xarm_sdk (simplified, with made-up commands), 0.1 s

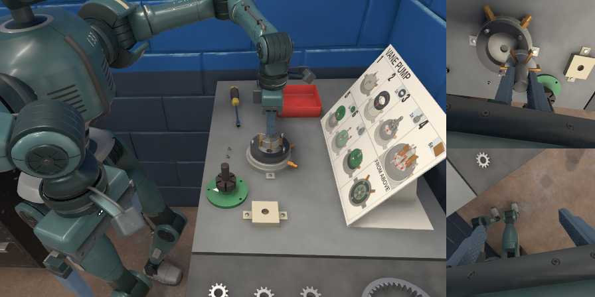R 385 -287 245, 0 0 -100, 0 -100 0, 110. L 493 189 147, 1 -2 -100, 26 -97 2, 19. Base. Camera 639 -440 636, -31 69 -66, 93 37 -6
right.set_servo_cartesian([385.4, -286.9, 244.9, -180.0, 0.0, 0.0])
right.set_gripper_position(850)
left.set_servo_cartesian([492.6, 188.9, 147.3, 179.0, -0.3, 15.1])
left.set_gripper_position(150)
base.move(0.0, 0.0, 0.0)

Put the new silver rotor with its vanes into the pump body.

right.set_servo_cartesian([385.1, -287.3, 244.7, -180.0, 0.0, 0.0])
left.set_servo_cartesian([485.8, 218.6, 149.3, 179.5, -0.4, 16.6])
left.set_gripper_position(0)
